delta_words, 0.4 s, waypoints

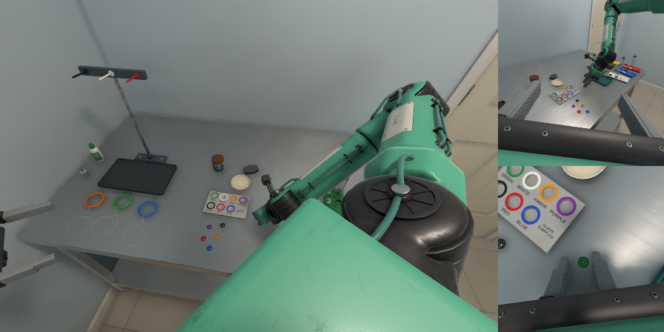R 44 684 420, -29 86 41, 80 -1 60, 31. L -390 400 203, 84 15 52, 50 11 -86, 110. Camera 1513, 0 73 69, 100 0 0

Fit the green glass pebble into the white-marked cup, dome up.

R left 1 down 6 away 4 L right 0 tipaway 0
